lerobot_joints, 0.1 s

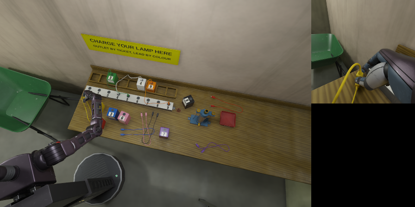R joints 18 33 6 64 76 -56 -19, 542 -323 81, 14 57 -81, 99 -8 11, 2, tips 13 29 104, 13 50 105, 5 38 52, -8 36 47, -18 35 43. Torso joints 815. Base. Camera -254 -595 1387, 34 -16 -93, -46 -89 -1
{"j1.pos": 18.3, "j2.pos": 32.6, "j3.pos": 5.6, "j4.pos": 64.0, "j5.pos": 75.8, "j6.pos": -56.0, "j7.pos": -19.1, "grip.pos": 2, "thumb_x.pos": 13.0, "thumb_y.pos": 29.5, "thumb_z.pos": 104.1, "index_x.pos": 13.1, "index_y.pos": 50.0, "index_z.pos": 105.4, "middle_x.pos": 5.4, "middle_y.pos": 37.6, "middle_z.pos": 52.2, "ring_x.pos": -8.1, "ring_y.pos": 35.7, "ring_z.pos": 46.8, "little_x.pos": -18.3, "little_y.pos": 34.8, "little_z.pos": 43.0, "t1.pos": 814.9, "forward.pos": 0.0, "left.pos": 0.0, "turn_left.pos": 0.0}

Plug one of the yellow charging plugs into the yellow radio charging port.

{"j1.pos": 18.9, "j2.pos": 33.6, "j3.pos": 4.8, "j4.pos": 65.6, "j5.pos": 74.6, "j6.pos": -57.7, "j7.pos": -15.2, "grip.pos": 0, "thumb_x.pos": 14.2, "thumb_y.pos": 50.6, "thumb_z.pos": 95.1, "index_x.pos": 17.2, "index_y.pos": 27.0, "index_z.pos": 94.4, "middle_x.pos": 5.4, "middle_y.pos": 37.6, "middle_z.pos": 52.2, "ring_x.pos": -8.2, "ring_y.pos": 35.4, "ring_z.pos": 47.0, "little_x.pos": -18.0, "little_y.pos": 34.8, "little_z.pos": 43.0, "t1.pos": 814.9, "forward.pos": 0.0, "left.pos": 0.0, "turn_left.pos": 0.0}
